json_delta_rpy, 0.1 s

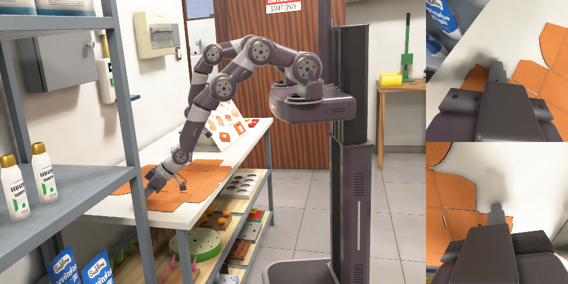R 522 -212 794, 16 -1 -99, -5 -100 0, 0. L 657 228 800, 73 5 -68, 6 -100 0, 0. Base. Camera 312 1497 1339, 5 -96 -27, -100 -3 -9

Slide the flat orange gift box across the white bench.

{"right": {"position": {"x": -13.6, "y": 4.0, "z": -0.6}, "rotation": {"roll": 0.2, "pitch": 1.7, "yaw": 0.9}}, "left": {"position": {"x": -13.9, "y": 4.1, "z": -0.6}, "rotation": {"roll": -0.1, "pitch": 0.0, "yaw": 0.8}}}
